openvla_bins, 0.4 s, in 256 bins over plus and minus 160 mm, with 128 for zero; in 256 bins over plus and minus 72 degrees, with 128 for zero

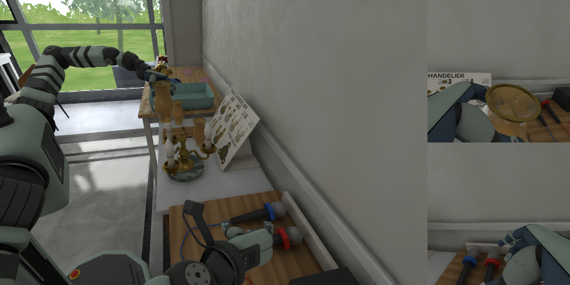R 65 163 408, -1 2 100, 100 0 1, 47, tips 12 -1 104, 12 79 105, 5 37 62, -9 34 55. L -191 -187 774, 26 90 -36, -95 17 -26, 53, tips 12 -5 105, 20 -70 106, 5 -73 105, -8 -36 46. Base. Camera 648, 1 -83 -55

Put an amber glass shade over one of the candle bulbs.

128 128 128 128 128 128 147 128 128 128 128 128 128 128 128 128 128 128 128 140 158 87 129 128 128 122 128 128 128 128 128 128 128 128 128 128 128 128 128 128 128
